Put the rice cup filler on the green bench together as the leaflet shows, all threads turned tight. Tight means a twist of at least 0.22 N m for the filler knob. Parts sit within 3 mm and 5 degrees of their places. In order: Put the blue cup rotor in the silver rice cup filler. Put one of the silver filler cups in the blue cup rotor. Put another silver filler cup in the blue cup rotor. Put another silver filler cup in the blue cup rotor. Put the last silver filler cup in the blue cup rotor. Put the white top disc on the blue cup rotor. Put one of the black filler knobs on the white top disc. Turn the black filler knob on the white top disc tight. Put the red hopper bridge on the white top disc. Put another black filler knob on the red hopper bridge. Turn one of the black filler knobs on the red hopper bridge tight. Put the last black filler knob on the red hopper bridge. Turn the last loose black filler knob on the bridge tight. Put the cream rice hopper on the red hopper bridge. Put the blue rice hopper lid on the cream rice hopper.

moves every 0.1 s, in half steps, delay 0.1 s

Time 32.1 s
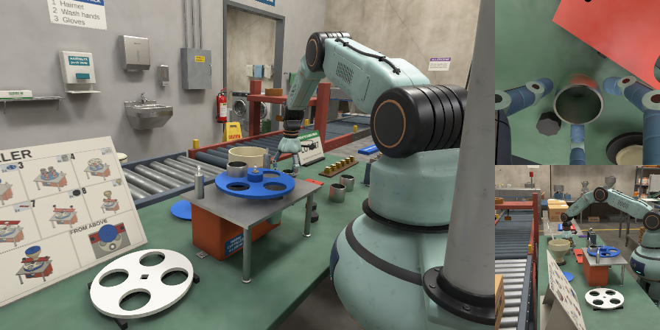C517 R549597532500600500436500423062t500462647i534520647m466520646e557485460

Rt500505500i496498500m504498500
Rt500505500i496498500m504498500
Rt500505500i496497500m504498500
Rt500500499i500499500m504498500
Rt500503499i496497499m503498499
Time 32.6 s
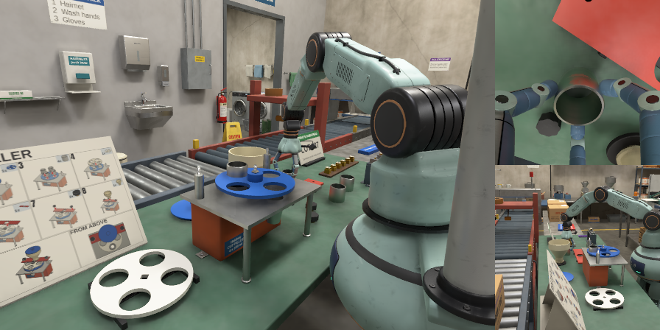C517 R549597532500600500436500423053t500466647i531518647m470517647e557485460

Rt500508497i491494497m508495497
R500498500t500513496i485492495m513492495
R500486500
R501470497
R508448487t500511497
R514426474
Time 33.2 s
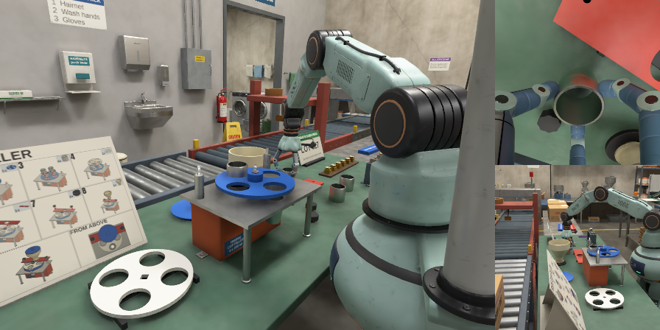C517 R549594532500600500436500423050t500468646i529517646m471517646e557483460

R515416457
R514416442
R510422431
R506426420498502501500
